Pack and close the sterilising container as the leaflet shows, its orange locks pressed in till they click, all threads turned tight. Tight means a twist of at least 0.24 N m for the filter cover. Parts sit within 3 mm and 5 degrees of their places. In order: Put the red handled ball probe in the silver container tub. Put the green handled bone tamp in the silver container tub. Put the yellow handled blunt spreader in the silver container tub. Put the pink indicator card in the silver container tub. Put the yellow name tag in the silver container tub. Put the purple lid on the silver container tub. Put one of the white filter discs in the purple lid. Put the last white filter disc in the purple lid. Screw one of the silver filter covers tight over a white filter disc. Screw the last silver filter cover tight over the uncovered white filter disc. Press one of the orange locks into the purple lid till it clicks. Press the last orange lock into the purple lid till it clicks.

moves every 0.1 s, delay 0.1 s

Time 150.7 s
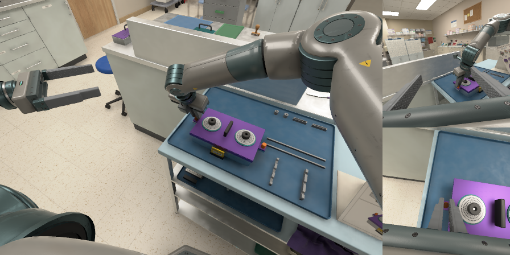C549 R507635381523590538586500450013e561538320 L433576359589507545545496411128e358616259

hold
hold
hold
R501509500
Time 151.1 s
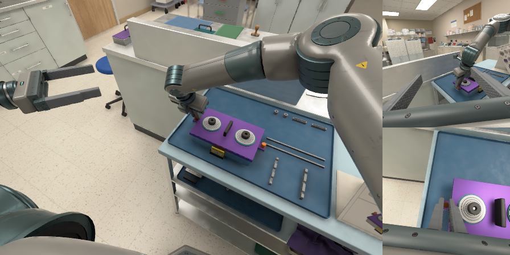C549 R507635381523589539586500449013e560539321 L433576360589507545545496411128e358617260

R501506499
R501503499
R500500498
R500498498
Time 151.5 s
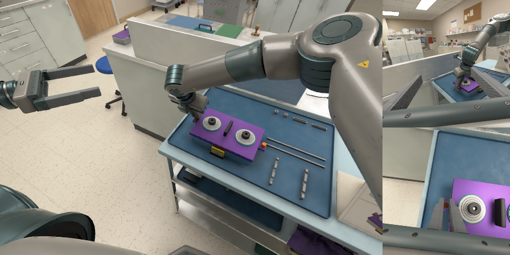C549 R507635381523590538586500449013e561538320 L433576360589507545545496411128e358616259

R500497498
hold
hold
R500496499500500501514
